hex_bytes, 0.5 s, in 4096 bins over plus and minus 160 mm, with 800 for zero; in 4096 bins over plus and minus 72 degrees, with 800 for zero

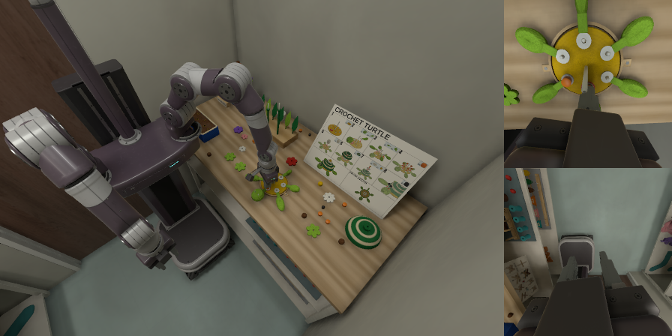R -310 754 215, 1 100 -1, -63 0 -77, 44. L 31 836 548, 1 100 0, 43 -1 -90, 0. Base. Camera 876, -4 79 61, 100 4 0

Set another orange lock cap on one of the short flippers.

8097F780380080080089284F84E4AC800800800FFF800800800
